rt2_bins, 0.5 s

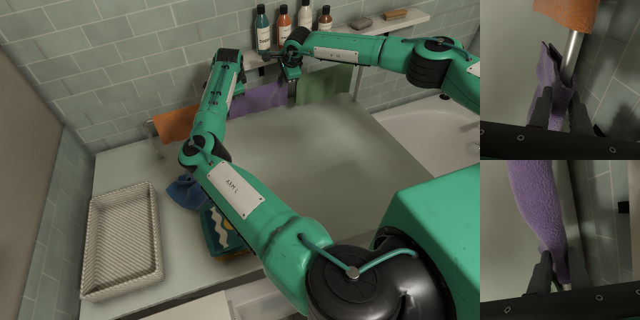R 870 17 215, 43 9 -90, 90 -5 43, 21. L 875 204 210, 42 -9 -90, 91 3 42, 22. Base. Camera 4 368 820, 66 -10 -74, -29 -95 -13

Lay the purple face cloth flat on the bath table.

0 126 128 131 129 128 128 221 127 128 131 128 128 128 210 128 128 128
